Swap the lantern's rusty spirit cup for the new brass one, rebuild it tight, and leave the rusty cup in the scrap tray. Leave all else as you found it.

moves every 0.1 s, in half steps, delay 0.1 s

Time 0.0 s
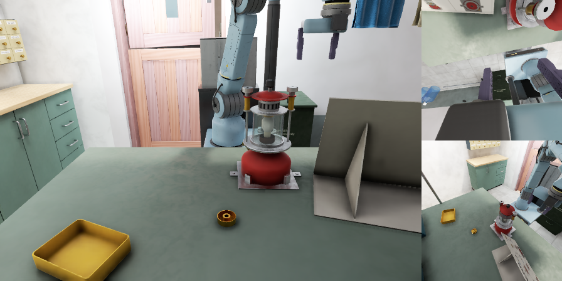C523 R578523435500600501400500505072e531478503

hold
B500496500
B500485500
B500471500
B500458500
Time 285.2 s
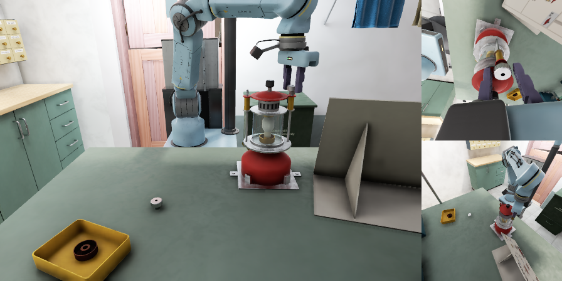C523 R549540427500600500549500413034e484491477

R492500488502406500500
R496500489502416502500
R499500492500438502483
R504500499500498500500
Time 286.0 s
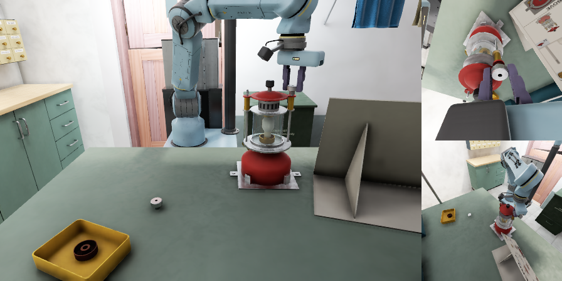C523 R549540425500600500569500428025e484493474

R509500506500600498500
R509500504498600498500
R510498502500602500500
R510498500500602500500
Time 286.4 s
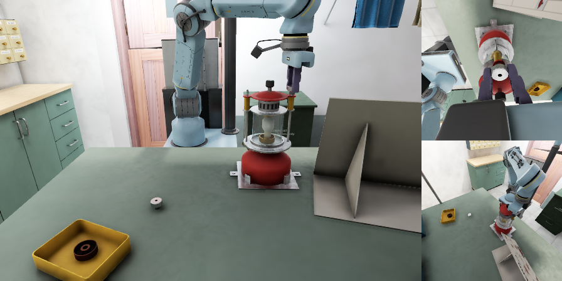C523 R551540426500600500500500400025e487491477

R511498498500602500500
R509498496500600498500e514500502
R507498493498602498500e512502500
R505498493500604498500
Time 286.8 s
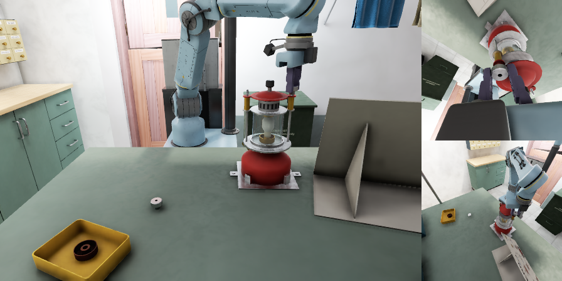C523 R553540425500600500430500429025e491491479

R504498491500608498500
R502498490500606498500
R500498490500604498500
R498498489500604498500
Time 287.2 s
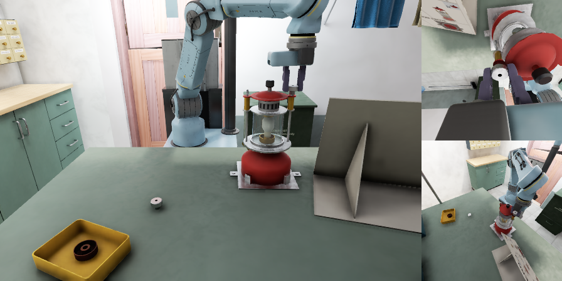C523 R554541423500600500400500502025e495492480

R496498489500606498500
R494498491500606498500
R491498492500606498500
R491498494498606498500e501496506
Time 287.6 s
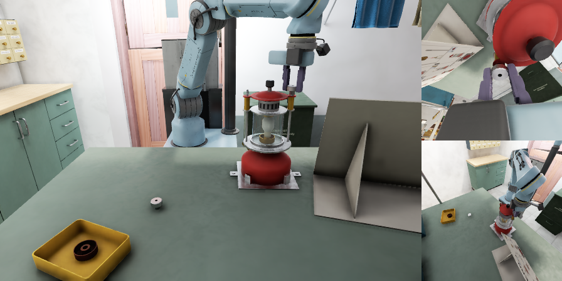C523 R553541420499600500433499574025e498492481

R491498496498604498500e499494508
R488498498498608498500
R488498500498606498500
R489498502500604498500
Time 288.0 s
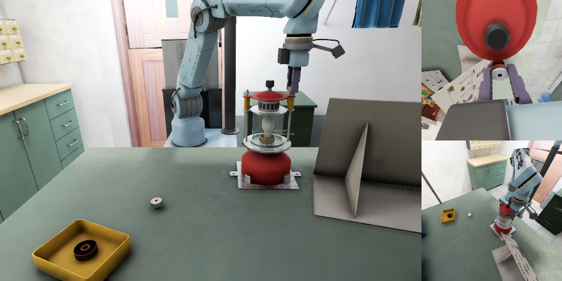C523 R551541420499600500506500600025e499491483

R489498504500602498500
R491498504500598498500
R493498505500588498500
R495498503500564498500
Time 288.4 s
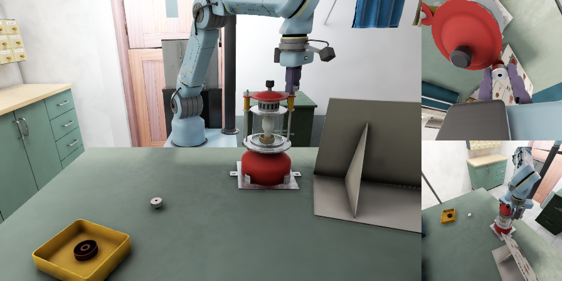C523 R549541421500600500572500569025e500489487

R498498502500532500500
hold
hold
R499498494500468500510
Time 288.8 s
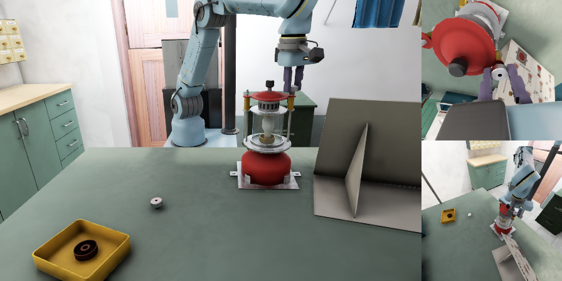C523 R549541421500600500586500552025e501489488

R502498490500434500509
R504498489500414500500
R510500490500402500500
R512502492500398502500e492510476
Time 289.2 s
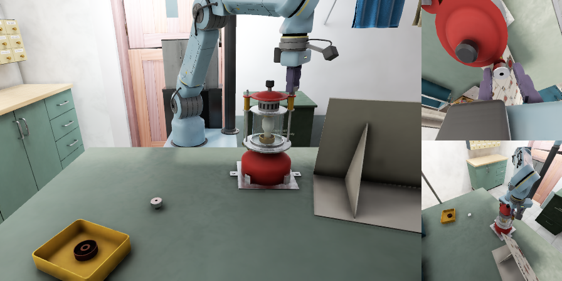C523 R549540419500600500549500587034e500489486

R515502497500396502500e492510478
R516500499500394500500
R516500503500394500500
R515500507500394502500
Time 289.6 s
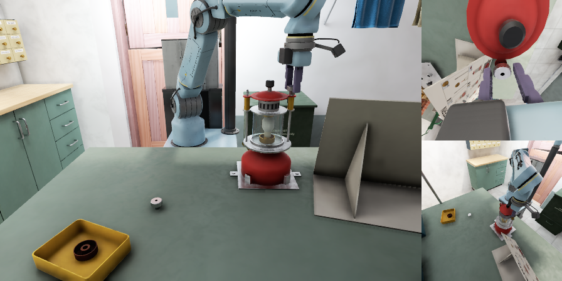C523 R552540419500600500472500596034e499492482

R512500510500394502500
R510500512500396502500
R508500514500394500500
R507500516500392500500
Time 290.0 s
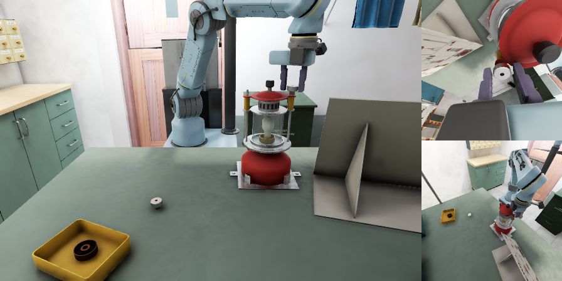C523 R555540421500600500411500546034e498492480

R501500514500396502500e483500495
R500500514500394502500e481500495
R496500513500394502500e480496496
R493500515500396502500e480494500
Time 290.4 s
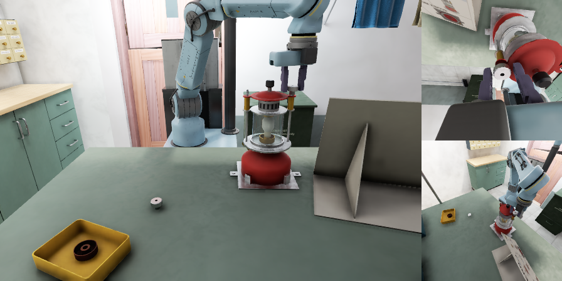C523 R555540424500600500405500467034e495492479

R492500513500396500500e478496500
R490500510500396500500e478498498
R486500508500396502500
R485500505500396502500
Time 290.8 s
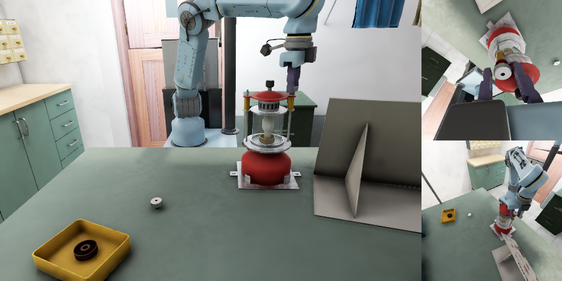C523 R553540427500600500457500409034e490491479

R486500501500398500500
R484500497500398500500
R485502495500398502500
R489500494500400502500e481508482
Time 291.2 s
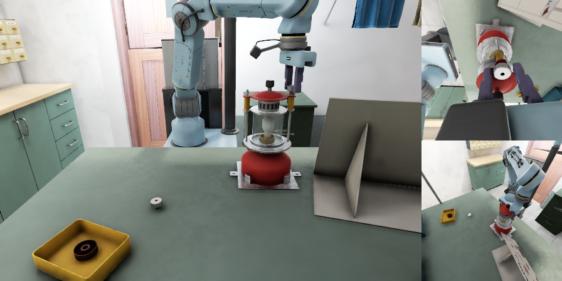C523 R550540427500600500534500406034e486491478

R492500490500402500500
R492500488502408500500
R496500489500416502500
R501500492500446500483
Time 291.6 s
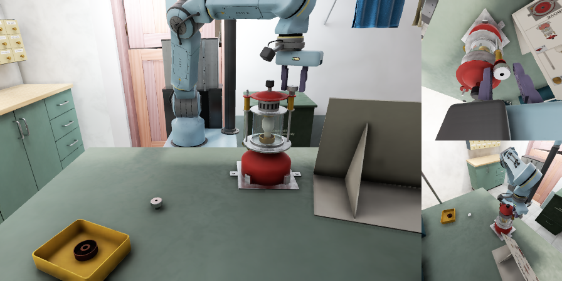C523 R548540425500600500588500452034e482493474

R504500499500506500500
R505500505500560500500
R506500509500586500500e508494512
R508500510500598498500e508494512
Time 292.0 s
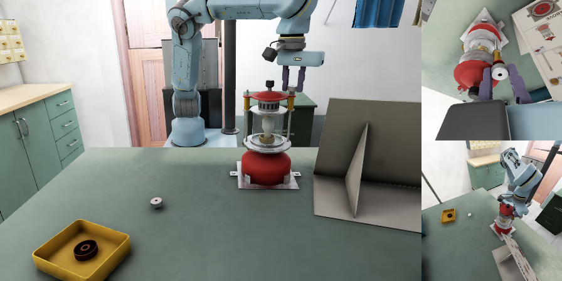C523 R548540425500600500580500440026e483493474

R511500508500600498500e512492512
R511500506500602498500e516492513
R511500504498600498500e516494513
R512500502498600498500e516496511
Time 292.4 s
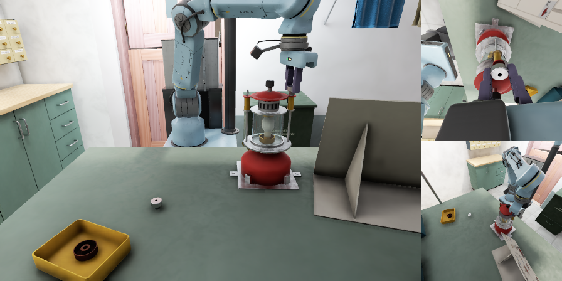C523 R550541426500600500517500401025e486492476

R513498498498602498500e519498509
R513498496500602498500e519498507
R511498494500600498500e519498505
R510498492498602498500e517500505
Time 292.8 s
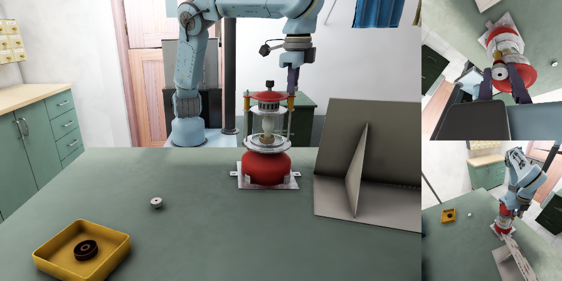C523 R553541425500600500443500418025e490491478

R508498491498606498500
R506498489500606498500
R504498489500606498500
R500498488500604498500
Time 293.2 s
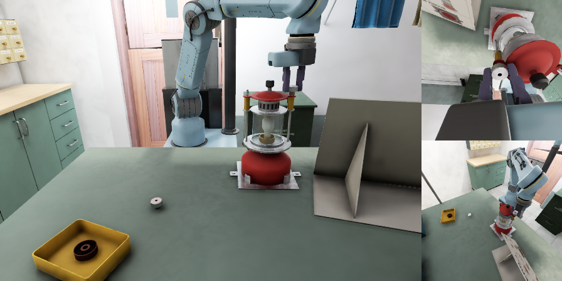C523 R554541423500600500401500483025e494492479

R498498487500606498500
R496498487500606498500
R494498489500606498500
R492498490498606498500e503496505
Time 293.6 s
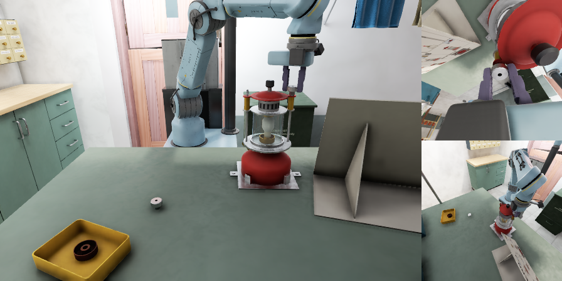C523 R554541421499600500420499560025e497492481

R489498492498606498500
R487498494500608498500
R486498498500606498500
R486498500498604498500
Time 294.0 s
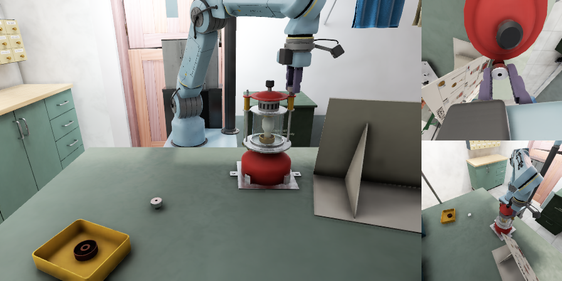C523 R552541420500600500488500599025e499491482

R487498502500604500500
R487498504500600500500
R489498506500592500500
R491498506500584500500
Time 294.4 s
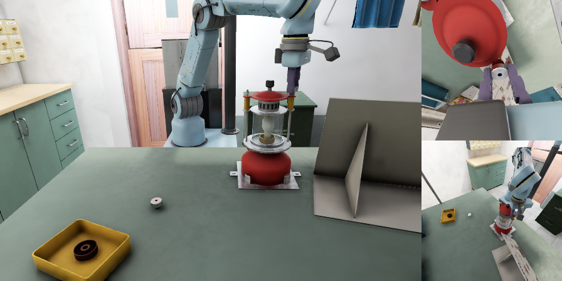C523 R549541420500600500562500579025e500489486

R493498505500560498500
R495498503500528500500
R498498502500506500500
R498498500
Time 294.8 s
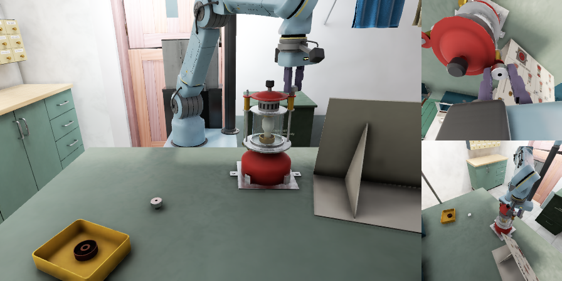C523 R549541421500600500586500552025e501488488

hold
R498498498500482500510
R499498494500452500509e490504486
R502498490500424500500
R508502489500408500500
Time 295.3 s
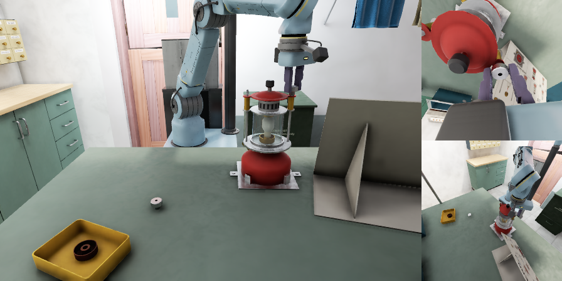C523 R549540420500600500576500565032e500489487

R512500492500400502500
R513500494500396502500
R515502497500396502500
R514500502500396502500
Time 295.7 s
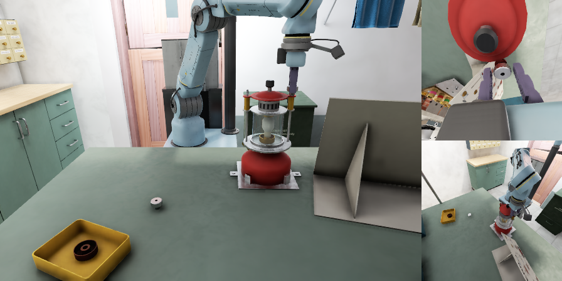C523 R551541419500600500512500599034e499491483

R515500505500394500500
R515500509500394500500e490506486
R512500510500392502500e488504488
R508500512500396502500
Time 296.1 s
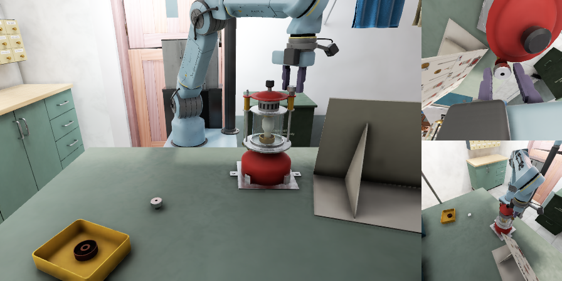C523 R554541420500600500436500577034e498492480

R508500514500396502500
R503500515500394502500
R501500516500394500500
R497500516500394500500
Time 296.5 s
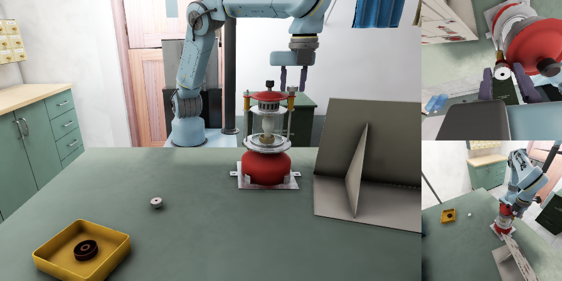C523 R555541422500600500400500508034e496492479

R493500515500392502500
R492500513500394502500e479498494
R490500510500394502500e475500493
R486502508500394500500
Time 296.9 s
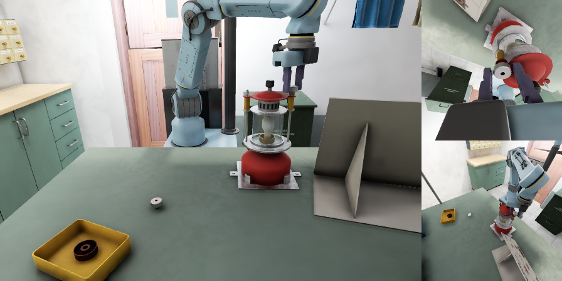C523 R554540426500600500425500434034e492491479

R486500508500396500500
R487500504500398502500
R486500500500398502500
R486500498500400500500
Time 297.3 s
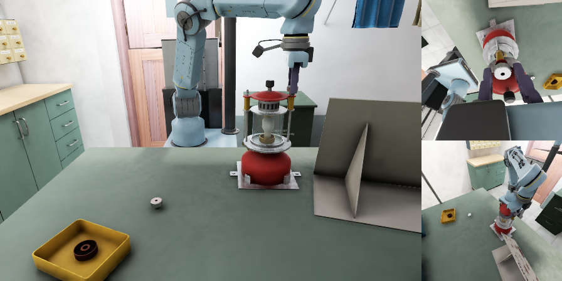C523 R551541427500600500496500400034e487491478

R487500496500400500500e478508484
R489500492500400502500e481510480
R490502488500404502500e487512481
R494500489500412500500e493510482
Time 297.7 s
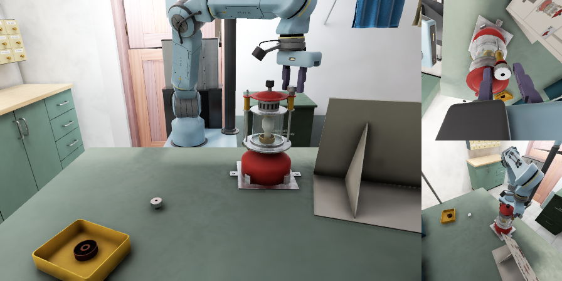C523 R549541426500600500566500425034e483492475

R498500489502422500483e497510483
R503500494500476500500e501504492
R506500503500538500500
R507500507500576500500
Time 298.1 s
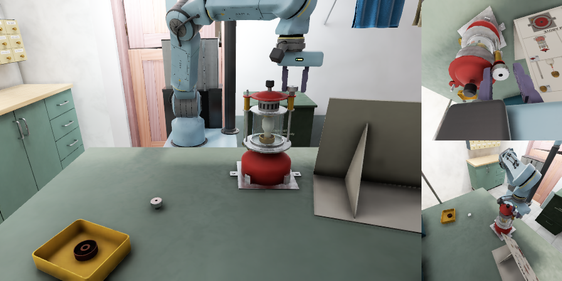C523 R548541424500600500593500464034e482494472

R509500508500590500500
R509500508500598498500
R511500506498600498500
R511500504498600500500e515496509
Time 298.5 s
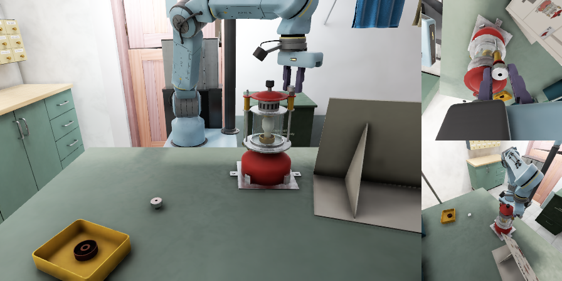C523 R549541425500600500552500415026e484492476

R512500502500602500500
R512500500500602498500
R513500498500600498500
R511500496500600498500
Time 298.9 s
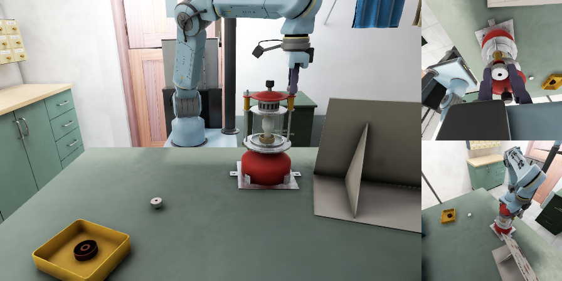C523 R552541426500600500478500402025e488491478

R509498494500602498500
R508498491500604498500
R506498489500606498500e514504500
R504498489500606498500e513504498
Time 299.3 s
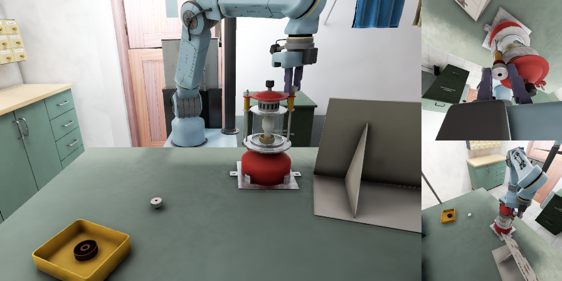C523 R554541425500600500416500446025e493491479

R502498488500606498500e514502502
R500498488498604498500e513500504
R496498487498604498500
R494498489500604498500
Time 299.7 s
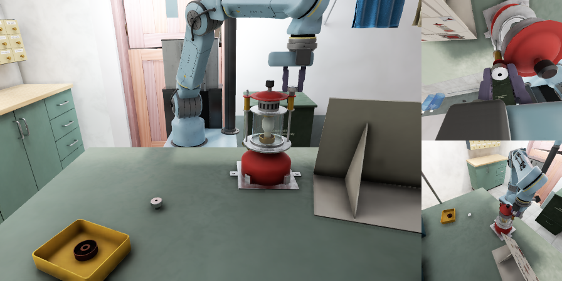C523 R554541422499600500403499524025e496492480

R492498490500606498500
R489498492498606498500
R489498494498608498500
R487498496500606500500
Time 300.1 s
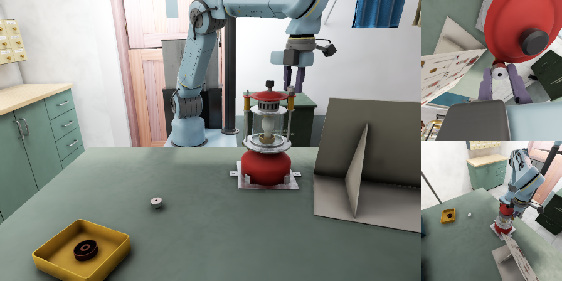C523 R553541420500600500450500586025e498491481

R486498498500604500500
R487498502500602498500
R487498504500604498500e498492514
R489498506500602500500e498492512
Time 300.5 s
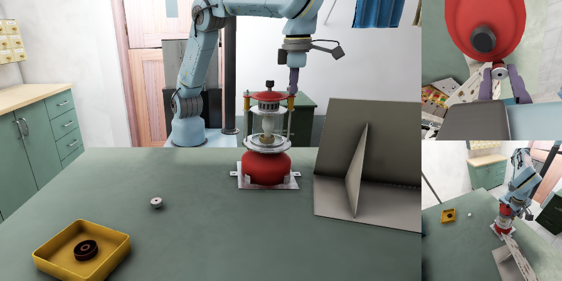C523 R551541420500600500527500596025e500490485

R491498506500590500500e501492514
R493498507500574498500
R495498503500544498500
hold
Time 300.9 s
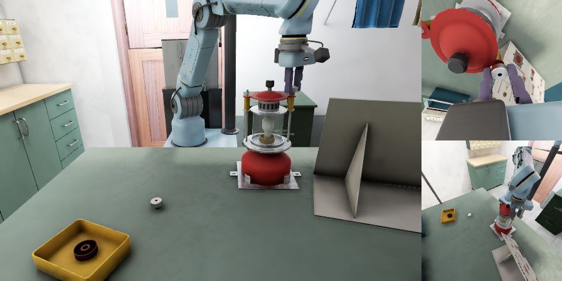C523 R549541421500600500582500557025e500488488

hold
R498498500500500500510
hold
hold
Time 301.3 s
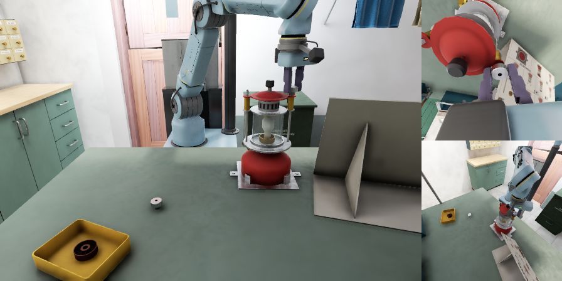C523 R548541421500600499586501552029e500488488

hold
R500500500
R496488499
R492476497
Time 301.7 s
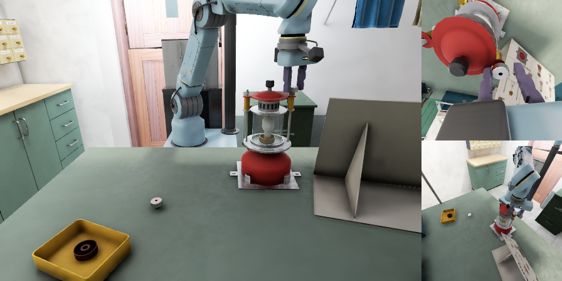C523 R548540421500600500586500552035e500488488

R489462492
R487456483
R470470462
R450490440500498500500
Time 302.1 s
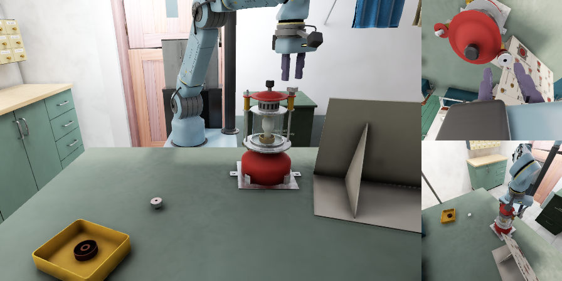C523 R545532418500600499585500552036e500489487

R432506427502488500500
R419516420500478500500
R410530423500462500500
R408540435500444502500
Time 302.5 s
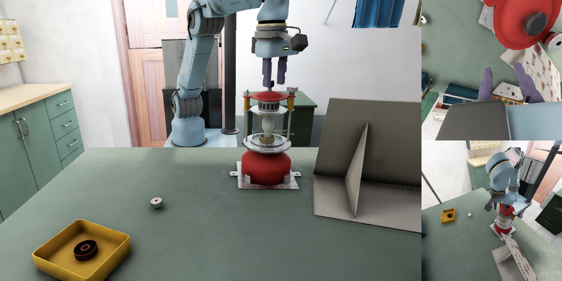C523 R529534402500600500578500562035e496494477

R406554447500424502500
R406566457500408502500
R415570473500402502500e438502485
R422572484500396500500e435500490
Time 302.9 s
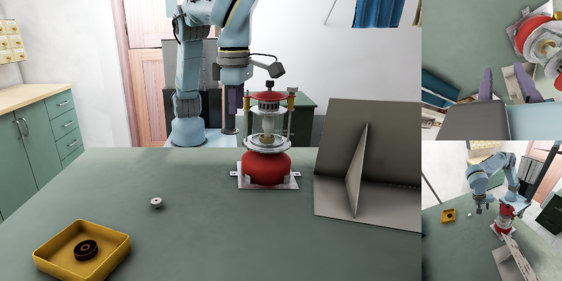C523 R509547391500600500529500596035e486497470

R424572491500396500500e440502493
R428574493500396502500e445506492
R428576495500394502500e443510490
R428574495500396502500e441514487
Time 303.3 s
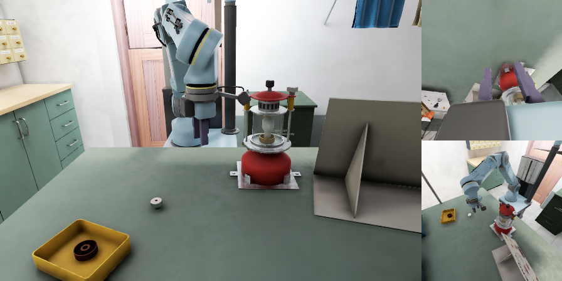C523 R492563389500600500452500588035e472497468

R428574495500394502500e438520485
R428574495500394502500
R432570496502402502500
R442564496502414500500
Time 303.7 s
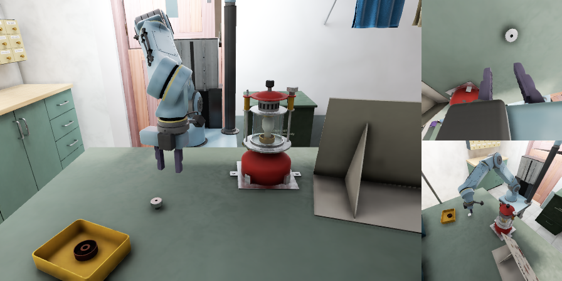C523 R476580388500600500404500527035e459502464

R460554497500438500500
R480542498500472502500
R496524499500490500500
R498508500500498500500
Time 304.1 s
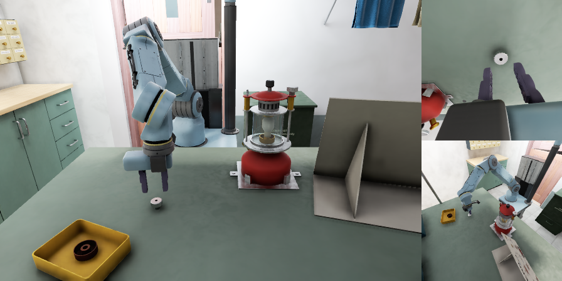C523 R469591387500600500401500489035e451507461

hold
hold
R500502500
R500508500
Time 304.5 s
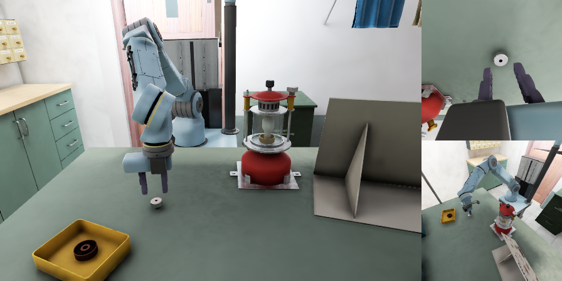C523 R469591387500600500401500489035e450507461

R500518500
R498530498
R498538498
R496534499
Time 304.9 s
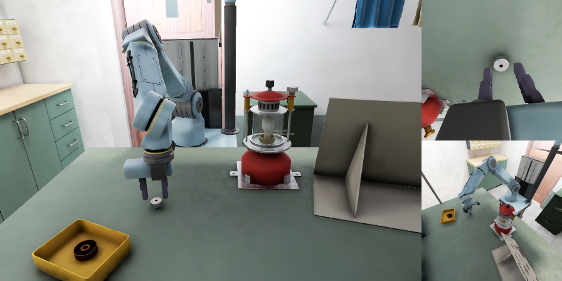C523 R469596387500600500401500489035e450509459

R494520499
R494510499
hold
hold
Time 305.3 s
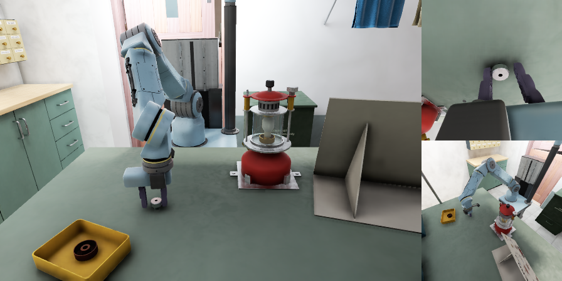C523 R468600387500600500401500489035e449511458

R500500500500500500481
hold
hold
hold
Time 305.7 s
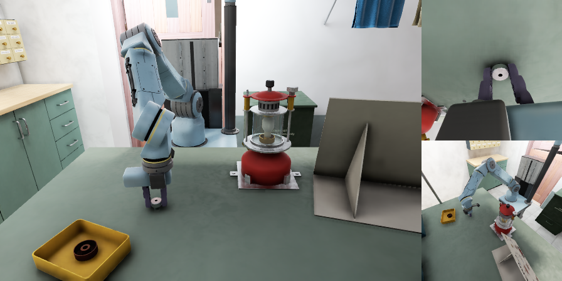C523 R468600387500600500401500489026e449511458

hold
hold
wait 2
R500486502
R502470502500496500500
